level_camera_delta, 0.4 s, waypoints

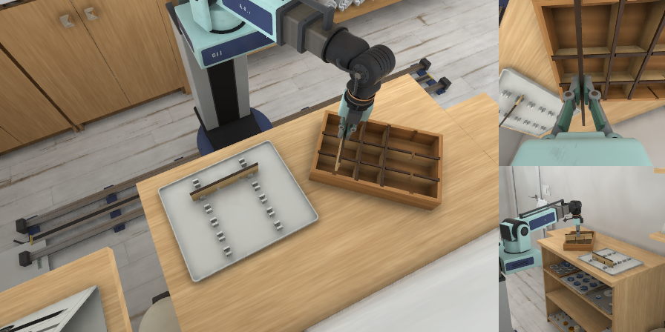R 234 717 482, -3 100 -6, 95 1 -30, 5. Base. Camera 831, -3 88 47, 100 4 0

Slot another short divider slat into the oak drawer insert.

R500517502500500500495 B500500500
